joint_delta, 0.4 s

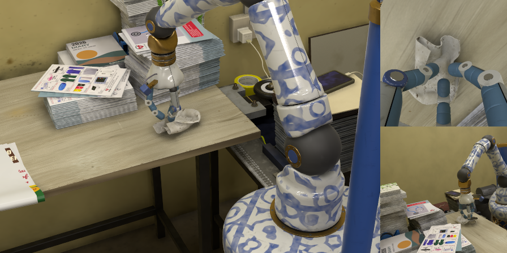R joints 35 24 11 101 -5 56 16, 468 -197 805, -1 1 -100, 80 -60 -1, 15, tips 0 -16 147, 14 8 147, -13 8 147. Torso joints 360. Camera -121 1049 1648, 33 -77 -54, -93 -37 -4

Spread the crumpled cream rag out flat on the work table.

R512522514530485451519501t500500500i500500500m500500500
